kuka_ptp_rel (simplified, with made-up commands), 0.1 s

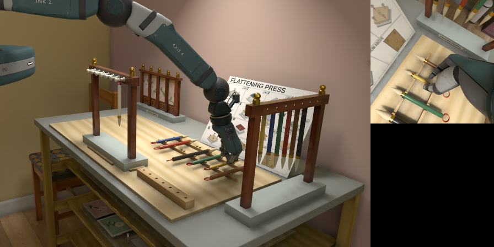R joints -14 82 50 34 75, 722 199 57, -9 58 -81, 51 -67 -54, 7, tips 15 31 125, 15 63 126, 6 43 74. Torso joints 782. Base. Camera 581 -844 462, 0 96 -28, 100 1 5

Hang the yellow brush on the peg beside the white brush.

PTP_REL {A1 -0.09, A2 0.64, A3 -0.68, A4 0.05, A5 0.09}
GRIP(7.8)
